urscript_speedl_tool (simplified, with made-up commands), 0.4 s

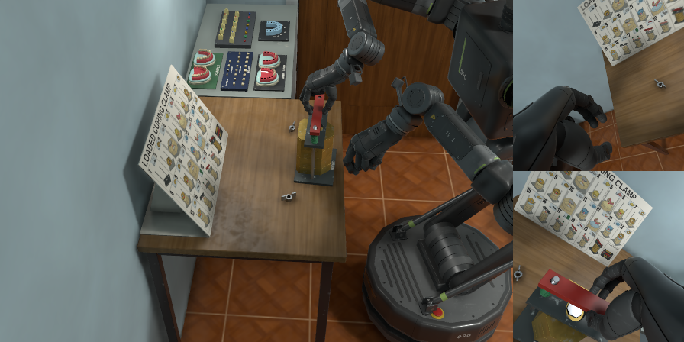R 143 1007 1261, -4 100 -3, -98 -3 17, 21, tips 15 29 124, 24 65 125, 6 65 125, -10 43 56, -22 42 51. L 230 967 992, 0 100 0, 99 0 15, 28, tips 14 -26 124, 24 -68 126, 6 -68 125, -10 -41 66, -22 -39 59. Base. Camera 1219, -2 70 71, 100 3 0

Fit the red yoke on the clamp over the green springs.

right: speedl(in_tool([-0.002, 0.000, 0.024, 0.00, 0.00, 0.00]), a=5)
right: rq_move(239)
right: set_thumb([0.000, 0.000, 0.000])
right: set_index([0.000, 0.000, 0.000])
right: set_middle([0.000, 0.000, 0.000])
right: set_ring([0.000, 0.000, 0.000])
right: set_little([0.000, 0.000, 0.000])
left: speedl(in_tool([0.000, 0.000, 0.000, 0.00, 0.00, 0.00]), a=5)
left: rq_move(182)
left: set_thumb([0.000, 0.000, 0.000])
left: set_index([0.000, 0.000, 0.000])
left: set_middle([0.000, 0.000, 0.000])
left: set_ring([0.000, 0.000, 0.000])
left: set_little([0.000, 0.000, 0.000])
set_base([0.000, 0.000, 0.000])
